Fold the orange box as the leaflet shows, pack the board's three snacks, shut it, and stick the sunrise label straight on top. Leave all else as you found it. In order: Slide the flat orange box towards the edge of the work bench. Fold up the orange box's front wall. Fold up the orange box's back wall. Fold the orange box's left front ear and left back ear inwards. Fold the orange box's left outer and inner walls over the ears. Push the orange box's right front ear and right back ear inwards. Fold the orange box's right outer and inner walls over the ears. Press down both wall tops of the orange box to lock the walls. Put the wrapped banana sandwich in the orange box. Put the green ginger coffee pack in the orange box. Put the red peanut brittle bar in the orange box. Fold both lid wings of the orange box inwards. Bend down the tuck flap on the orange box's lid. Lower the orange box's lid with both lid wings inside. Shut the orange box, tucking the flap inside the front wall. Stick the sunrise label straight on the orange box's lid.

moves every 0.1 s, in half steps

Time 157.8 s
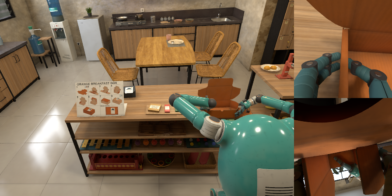C533 R658748571408538492503486401126t500419641i512578644m488582641e738708507 L605746581505569572600497496006t500511643i512488646m488488645e535682520

Rt500509504i500492503m500493503 L499518504t500494498i500505498m500506498
L499520504t500496499i500504499m500504499
R499500502 Lt500499500i500501500m500501500
L499516502t500501500i500499500m500499500
L499514502t500502500i500497500m500498500
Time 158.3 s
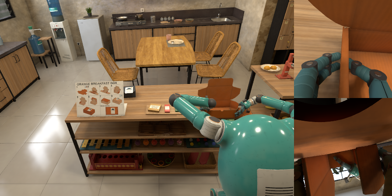C533 R659748571408538492503486401126t500418641i512577645m488581642e738708507 L605746581506570571600497495007t500512644i512488646m488488646e535682520

Lt500503500i500496500m500497500
L497514503t500503500i500496500m500496500
L499516504m500497500
L499520504t500503500i500497500m500497500
L498522506t500503501i500497500
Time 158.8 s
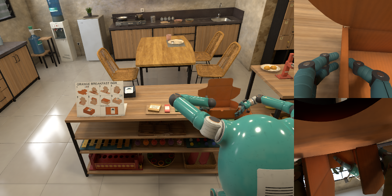C533 R659747571408538492503486401126t500418641i512577645m488581642e738708507 L606747581506571571600496495015t500516644i512483646m488484646e535682520

Lt500504501m500498500
L498516506t500504501i500497500m500497501
L497496503504498498500
L496474499500498497500t500502501
L498456496490500497500
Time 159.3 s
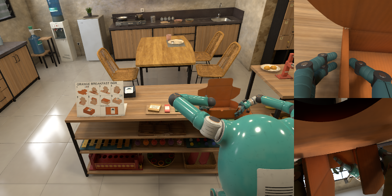C533 R658747571408538492503486401126t500418641i512577645m488581642e738708507 L605746581507572569600495495023t500520645i512480646m488481646e534680520

L499448492478502495500
L498450490472502493500
L498454490470502493500
L498456493467502493500e504458495
L499456492467504493500t500495500i500503500m500504500e507464498
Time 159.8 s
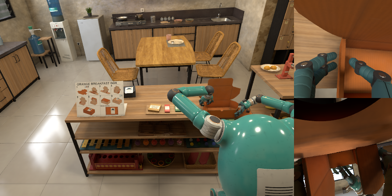C533 R658747571408538492503486401126t500418641i512577645m488581642e738707507 L605732578512587548599488496024t500521646i512480646m488480647e532669517

L502464488472504490500i500504500m500505500
L502478488475504487500t500495500m500505500
L504482495480504483500t500495500i500504500m500505500
L505490497483504483500t500495500i500504500m500505500
L507496501487504481500t500495500i500504500m500505500
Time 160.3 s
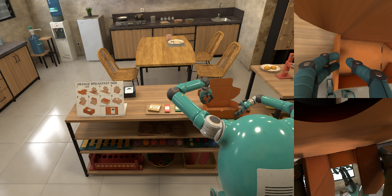C533 R658747571408538492503486401126t500418641i512577645m488581642e738708507 L606725576524593529597476496013t500515646i512484646m488486647e531667516

L508502506493502481500t500495500i500504500m500505500
Rm500495503 L506510508494500485500t500495500i500504500m500505500
L506514505496500489500t500495500i500504500m500505500
L503520503t500496500i500504500m500505500
L501524498500502497500i500504500
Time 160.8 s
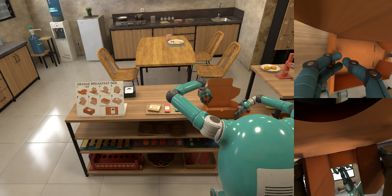C533 R658747571408538492503486401126t500418641i512577645m488582642e738708507 L608728577537590523593463497000t500507646i512490646m488494647e529672516

L501524498i500504500
L500524500500500500500i500505500
L500530500t500496499i500501500m500501500
L498534499t500495498i500501499
L498534499t500495498i500499500
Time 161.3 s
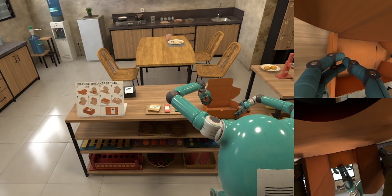C533 R658747571408538492503486401126t500418641i512577645m488582642e738708507 L608731577538590523592462496000t500507646i512496646m488501644e529674516

Lt500495498
Lt500496498m500495502
hold
Lm500494502
Li500498501m500494502
hold
hold
R500500503 Lt500496498
R499500504 Lm500493503
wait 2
L503492497t500496498
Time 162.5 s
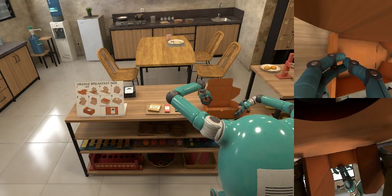C533 R658747571408538492503486401126t500419642i512577645m488582642e738708507 L608731577537590523593463496000t500508646i512497645m488502643e529674516

L507460498
L507458501t500497498
hold
hold
hold
Ri500491503m500495502 L500500500
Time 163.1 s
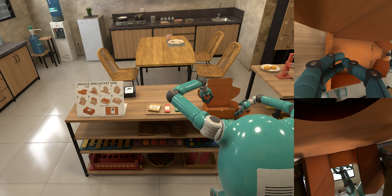C533 R658747571408538492503486401126t500419642i512577644m488582642e738708507 L609725577537590522593462496000t500506644i512495646m488497645e530671516

hold
Rt500504502i500496502m500498501 L510500500502500507500
Rt500501500i500501500m500500501 L528504500506500521500e543476523
Rt500498499i500502499m500502499 L541508500510498532500e564474532
Rt500497498i500503498m500503498 L544514500510498535500e571482533
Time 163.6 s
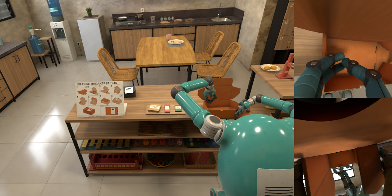C533 R658747571408538492503486401126t500418641i512579644m488584641e738708507 L614726577525593526597475495000t500506644i512495646m488497645e538668520

Rt500499500i500500499m500500499 L538532501509498530500t500498500e571490530
Rt500499499i500501499m500501499 L532554503508500525500e564508527
R507498501504502493500t500494496i500508495m500505496 L524572502507500519500
R518490500510504482500m500504497 L517582501506500515500
R527482499516506474500t500496497 L511574499505500509500
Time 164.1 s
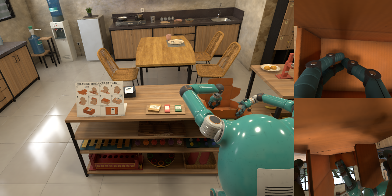C533 R661746571411546496500491400126t500412637i512586639m488588638e741704506 L622743578503594533600499495000t500505645i512495646m488497645e554671527

R528484497515506473500 L504562498
R527488499512504476500t500503501i500497501m500498501 L501538498
R526494500508502481500t500509505i500492504m500493504 L500518500500500500500
R524498502504500485500t500502502i500495503m500495503
R523502501500496487500t500500501m500496503 Lm500499501
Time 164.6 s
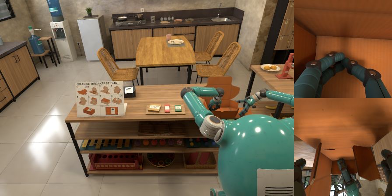C533 R668744571422562503497500400126t500416640i512582641m488583640e747694503 L622749578502594534600500495000t500505645i512495646m488497644e556675528

R521502499499494489500t500500501i500499502m500497502
R523502501500494490500t500503502i500498502m500497502
R518502500501496493500t500511506i500489505m500489505e500484503
R510502500t500512505i500487504m500490505
R503500503500500497500t500510504i500488503m500491504
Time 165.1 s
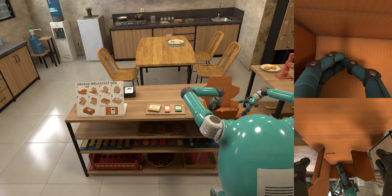C533 R673745571426567500500500400126t500425644i512572646m488574645e747691504 L622749578502594534600500495000t500505645i512495646m488497644e556675528

Rt500507502i500489501m500491502
R500500500500500497500i500487501m500486501
Rt500504500i500487500
R502500501500500497500t500507500i500488500m500489500
Rt500510500i500488500m500489500
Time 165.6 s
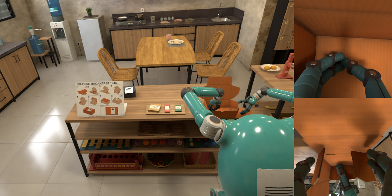C533 R673745571428569500500500400105t500434646i512554646m488558647e747690504 L622749578502594534600500495000t500505645i512495646m488497644e556675528

Rt500510500i500488500m500489500
R502502501500500497500t500509500i500488500m500489500
Rt500509500i500488500m500489500
R499502502t500509500i500488500m500489500 Lt500498499
Rt500510500i500488500m500489500
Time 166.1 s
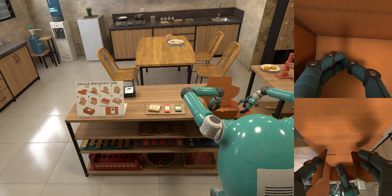C533 R673745571429570500500500400075t500448646i512537647m488541647e747690504 L622749578502594534600500495000t500505645i512495646m488497644e556675528

R497500500498498499500t500510500i500489500m500488500
R497500500t500498500i500495500m500488500
R496500502501498498500i500496500m500495500
R496502502m500495500
R495500503500498500500t500509499i500495499m500496499
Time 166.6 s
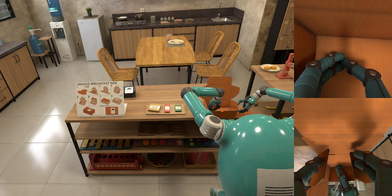C533 R672745571429571499502500400065t500448646i512529647m488530647e746689505 L622749578502594534600500495000t500505645i512495646m488497644e556675528

R496500502m500497499
R493500502500498500500m500497499
R493502502500498500500t500507500i500496500m500497499
R493502502t500506500i500496500m500496500
R492500501500498500500t500505500i500496500m500496500
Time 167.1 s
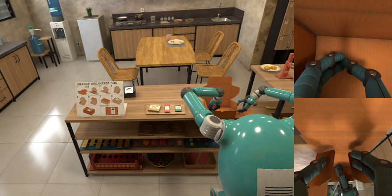C533 R670745571429571498503500400048t500460645i512523646m488526646e745690506 L622749578502594534600500495000t500505645i512495646m488497644e556675528

R489500501t500505500i500496500m500495500
R487500503500498500500t500505500i500499500m500498500
R485500503500496500500t500506500i500502500
R477502502t500507499i500502499m500499499
R467502502500496500500t500507499i500500499m500498499
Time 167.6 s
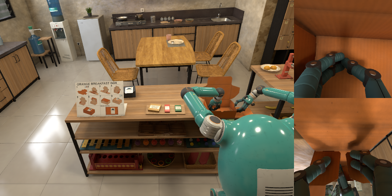C533 R666745571430571496506500400038t500467645i512522645m488522646e743690508 L622749578502594534600500495000t500505645i512495646m488497644e556675528

R470502501t500506499m500498499
R485500503t500505499i500498500m500498500
Rt500505499i500498500m500498500
Rt500502500i500499500m500499500
Rt500499501i500502501m500502501
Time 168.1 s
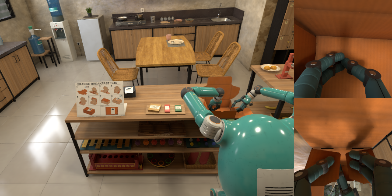C533 R663745572430571496507500400030t500474644i512520645m488521645e741690509 L622749578502594534600500495000t500505645i512495646m488497644e556675528

Rt500496501i500504501m500504501
R486502501t500495501i500505501m500505501
R466502500500502500500t500495501
R452502502498504499500t500495501i500503501m500504501
R449500502
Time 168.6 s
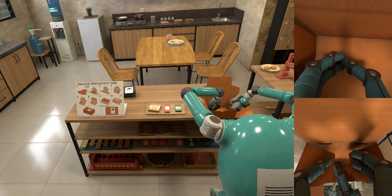C533 R655745572430571496505500400040t500469645i512525646m488525646e738690511 L622749578502594534600500495000t500505645i512495646m488497644e556675528

R448500503500502497500t500499500i500501500m500501500
R449500505501504496500t500501500i500499500m500499500
R463500503501502496500t500503499i500498499m500498499
R483500502t500503499i500497499
Rt500501500i500499500
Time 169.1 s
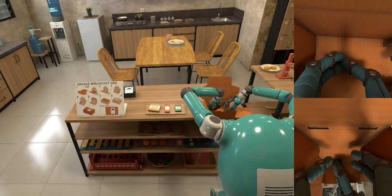C533 R646744572432573498503500400036t500471644i512524646m488523645e733689515 L622749578502594534600500495000t500505645i512495646m488497644e556675528

Rt500499500m500501500
Rt500497501i500502501m500502501
Ri500502500m500503501
Rt500497501
Ri500502500
Rt500499500i500501500
R502502501t500501499i500499500m500501500
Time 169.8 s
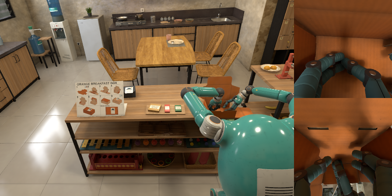C533 R646744572432573498504500400041t500468646i512526646m488525646e733689515 L622749578502594534600500495000t500505645i512495646m488497644e556675528

hold
R502502501t500502499i500498499m500499499
R502502501t500502500i500498500
Rm500499500
Ri500499500
Rt500498500i500501500m500502501
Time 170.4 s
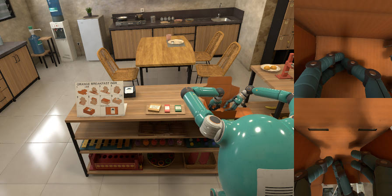C533 R647744572432573498503500400036t500471645i512524646m488523646e733689515 L622749578502594534600500495000t500505645i512495646m488497644e556675528

hold
R514500502t500497500i500502500m500503500
R551498498499496502500t500497500i500502500
R583494496499492502500m500502500
R593492494499490502500t500501500i500499500m500500501
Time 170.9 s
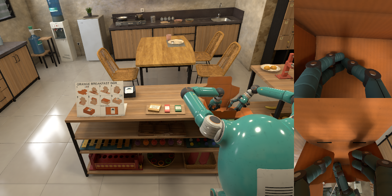C533 R657744571431573496506500400041t500468645i512526646m488526646e738690512 L622749578502594534600500495000t500505645i512495646m488497644e556675528

R588490488500484500500t500500501i500500501m500501500
R578484471502474494500t500491502i500511502m500511502
R573478456503466490500t500479501i500525501m500525501
R569474448505462488500t500474500i500530500m500530500
R566474446505460488500i500523499m500523499e524466481
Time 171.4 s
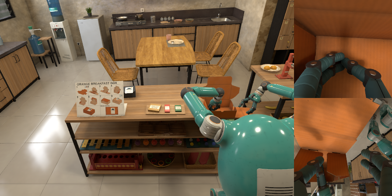C533 R679739562439577481531501405077t500451646i512545648m488545648e746685505 L622749578502594534600500495000t500505645i512495646m488497644e556675528

R564474444503458487500
R554478454502464488500i500505499
R528488476501482493500
R508498494
hold
hold
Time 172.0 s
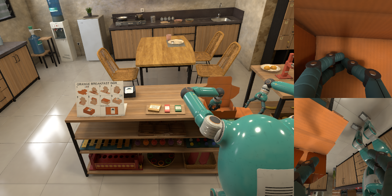C533 R690735552451582470552500415100t500441646i512558647m488557647e750680501 L622749578502594534600500495000t500505645i512495646m488497644e556675528

hold
R499500502
hold
R497500503
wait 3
R513528487534500510500 L503514497
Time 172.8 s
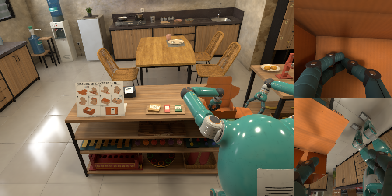C533 R690734552451582470552500415100t500441646i512558647m488557647e750680502 L622749578502594534600500495000t500505645i512495646m488497644e556675528

R525556476566498518500 L505516497
R533564470579498521500
R530562473579500521500 L505516497
R525554476566500518500
R521546481553500515500
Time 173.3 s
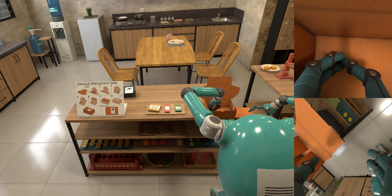C533 R696750546437574522548560436100t500441646i512558647m488558647e768679473 L622749578502594535600500495000t500505645i512495646m488496644e556675528

R517542486548498514500
R516538487545498511500
R515534489541500510500 Lm500501502
R512534489538500511500e511554455
R512536489536498509500e508572450
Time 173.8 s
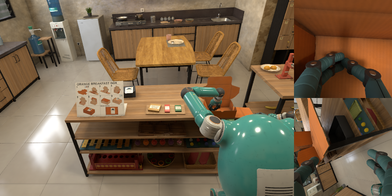C533 R700759543429552548539585465100t500441646i512558647m488558647e772688460 L622749578502594535600500495000t500505645i512495646m488496644e556675528

R512542492541498510500e501604436
R515556492550498515500 Lm500501501
R513562503545500511500
R502558525525502505500
R489540548
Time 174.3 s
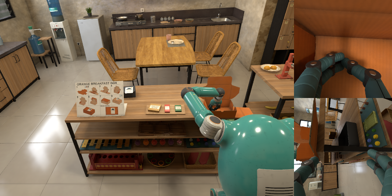C533 R703772544426526562531595498100t500441646i512558647m488558647e767720446 L622749578501594535600500495000t500505645i512495646m488496644e556675528

R489514564
R496486559t500501500 Lt500498499
R498462534498498499500
R497448513498496496500t500503500i500499500m500499500
R498440506498496493500t500507501i500495501m500495501
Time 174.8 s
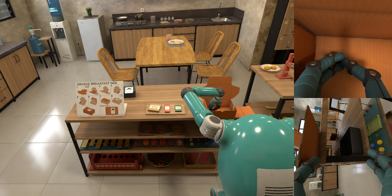C533 R700766555425527560532595498098t500442646i512558647m488557647e766718456 L622749578501594535600500495000t500505645i512495646m488496644e556675528

R493440505497490495500t500514501i500490501m500489501
R484440507493482496500t500524499i500482501m500482501
R478442511489478494500t500522498i500482500m500482500
R474444515489476491500t500523495i500481498m500481498
R472448518489476488500t500513497i500487498
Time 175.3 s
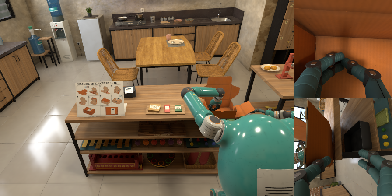C533 R696750557418535545538592498050t500470645i512537647m488537647e769701466 L622749578501594535600500495000t500505645i512495646m488496644e556675528

R469450521489478485500t500479500i500510499m500510499 Lt500497500m500502502
R468454523490484481500t500478502i500508500m500508500
R468462526494494479500t500474501i500510500m500511500 Lm500502501
R470466527498500480500t500489500i500499500m500501500
R471468528499502479500i500499500m500499500
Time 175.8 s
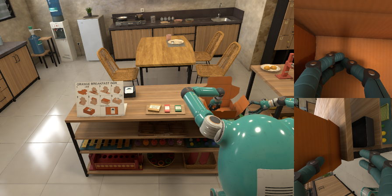C533 R687739563421551533554584497073t500451645i512542646m488542646e766689478 L622749578501594535600500495000t500504646i512494646m488496644e556675528

R470468530501502477500t500506501i500495500m500495500
R469470528501502477500t500511500i500495500m500495500
R463474529501504477500t500513500i500495500m500495500e474460544
R456478531503508474500t500501500i500498500m500498500
R452480533506510474500t500507499i500491499m500491499
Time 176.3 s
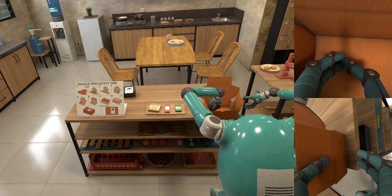C533 R678731570436567537571570496056t500463645i512536647m488536646e760678489 L622749578501594535600500495000t500504646i512494646m488496644e556675528

R451480534509510474500t500517497i500482497m500482497 Lt500498499
R453486531508510475500t500519496i500482497m500482497
R457496524508508478500t500523494i500481496m500481496
R460508516509508479500t500490503i500509502m500508502
R463516513511508478500t500483505i500513503m500513503
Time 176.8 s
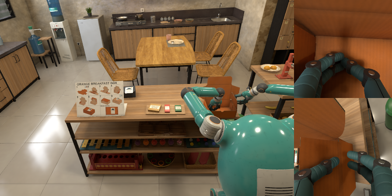C533 R665729577455576547585553496015t500484641i512517644m488517643e749673502 L622749578501594535600500495000t500504646i512494646m488496644e556675528

R471514510509508479500t500476506
R479510506t500477505 Lm500502501
Rt500480503
hold
Rt500494500
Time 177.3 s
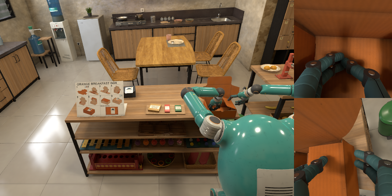C533 R661730578463577552589546495054t500459647i512531647m488531646e745673506 L622749578502594535600500495000t500504646i512494646m488497644e556675528

R502504501t500499500
Rt500502500
Rt500505500
Rt500507500
Rt500508499
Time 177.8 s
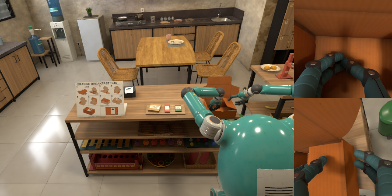C533 R661730578463577552589546495055t500459647i512531647m488531646e745673506 L622749578502594535600500495000t500504646i512494646m488496644e556675528

Rt500509499 Lm500501501
Rt500508499
R497510503504500493500t500508499
R487520503507500482500
R485528503510502475500t500506499
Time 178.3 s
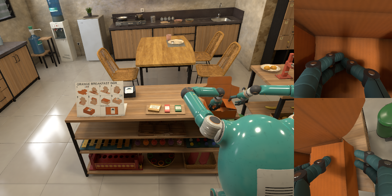C533 R660732578467577554591541496046t500468646i512531647m488531646e743673508 L623749578502594535600500495000t500504646i512494646m488496644e556675528

R489528501511504471500e460500529
R494522501510504472500i500498500m500498500e464496525
R493516502508502478500t500504499i500495499m500495499
R493512502506502484500
R493510502505502488500t500503500
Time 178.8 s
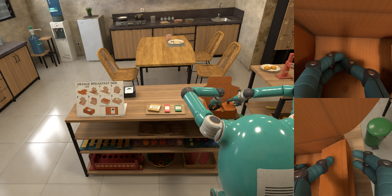C533 R658736578485577562597522497037t500474644i512527646m488528646e735673513 L622749578502594535600500495000t500504646i512494646m488496644e556675528

R494514501506502484500m500499500
R494520501508502478500 Lt500499499
R496526502510502475500
R499530502513502475500
R500532500512500473500t500503500i500497500m500497500 Lt500498499
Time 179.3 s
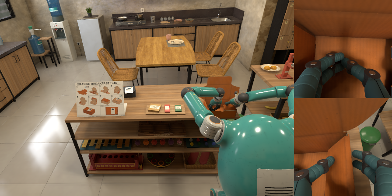C533 R657739578498573568600506496035t500474644i512526646m488527646e726675518 L622749578502594535600500495000t500505645i512494646m488497644e556675528

R497532500507500472500
R497524503504500480500m500497500
R502514501502500494500t500504500i500497500m500497500
R506508502501500508500t500504499i500495499m500497499
R509506502500500518500t500505499i500494499m500496499
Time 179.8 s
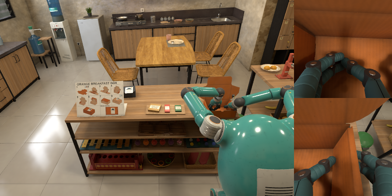C533 R657745578507569572600494496028t500478644i512524646m488523646e722678520 L622749578502594535600500495000t500505645i512494646m488497644e556675528

R512504502499500523500t500506499i500494499m500495499e540502484
R512502502500500526500t500506498i500495499e538502482
R512502502501500527500t500508498i500495499m500495499
R512502502503500528500t500508498i500495499m500495499
R512502502503500528500t500508498i500495499m500494499
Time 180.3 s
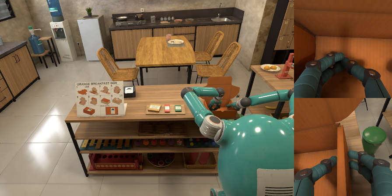C533 R659745578490568572598518497018t500482644i512517645m488518645e733680515 L623749578502594535600500495000t500505645i512494646m488497644e556675528

R510502500501500527500t500509497i500495499m500493499
R507500501501500521500t500511497i500495499m500493499
R506500502501502511500t500512496m500492498
Rt500513495i500496499m500491498 Lt500498499
Rt500514494i500495499m500490497
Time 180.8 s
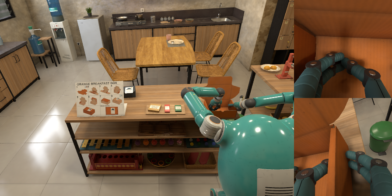C533 R660745578480566573595532496015t500483644i512513644m488517645e739683511 L623749578502594535600500495000t500505645i512494646m488498644e556675528

Rt500515494i500495499m500489497
Rt500515494i500494499m500488497 Lt500498499
Rt500516493i500494498m500487496
Rt500516493i500493498m500486496 Lm500499502
Rt500517493i500492497m500486495
